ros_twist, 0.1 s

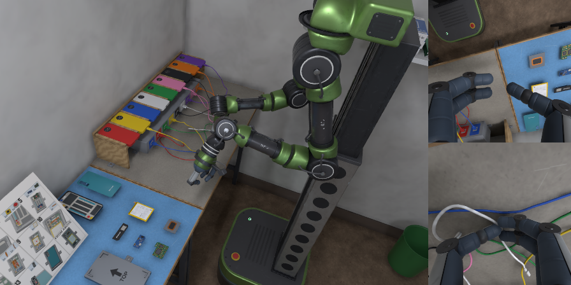R 419 -110 16, 7 -4 -100, 7 100 -3, 0, tips 0 -6 131, 12 6 131, -12 5 131. L 328 332 162, 8 1 -100, 34 94 3, 18, tips 0 18 129, 12 -17 131, -12 -17 131. Base. Camera 76 1048 1063, 22 -70 -68, -92 -37 9

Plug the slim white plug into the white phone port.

right_twist: {linear: {x: 0.000, y: 0.000, z: 0.000}, angular: {x: 0.00, y: 0.00, z: 0.00}}
right_gripper: {position: 0.000}
right_thumb: {thumb_x: 0.000, thumb_y: 0.000, thumb_z: 0.000}
right_index: {index_x: 0.000, index_y: 0.000, index_z: 0.000}
right_middle: {middle_x: 0.000, middle_y: 0.000, middle_z: 0.000}
left_twist: {linear: {x: 0.000, y: 0.000, z: 0.000}, angular: {x: 0.00, y: 0.00, z: 0.00}}
left_gripper: {position: 0.018}
left_thumb: {thumb_x: 0.000, thumb_y: 0.000, thumb_z: 0.000}
left_index: {index_x: 0.000, index_y: 0.000, index_z: 0.000}
left_middle: {middle_x: 0.000, middle_y: 0.000, middle_z: 0.000}
cmd_vel: {linear: {x: 0.000, y: 0.000}, angular: {z: 0.00}}
